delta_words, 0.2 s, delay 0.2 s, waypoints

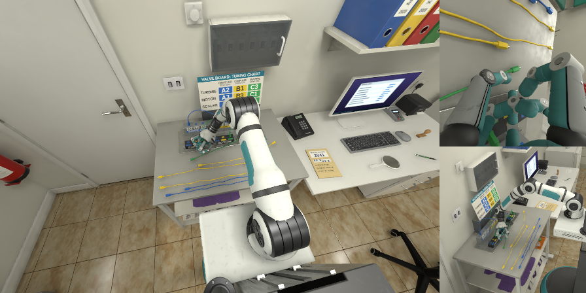R -128 830 578, -53 72 -46, -79 -21 58, 27, tips 0 -17 146, 26 -8 108, 16 21 108, -12 16 147, 20 7 93. Base. Camera 1732, 0 81 59, 100 0 0

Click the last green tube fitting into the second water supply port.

R left 2 down 5 near 2 tipleft 1t500500500i500500500m500500501r500501500l500500501 B500500500
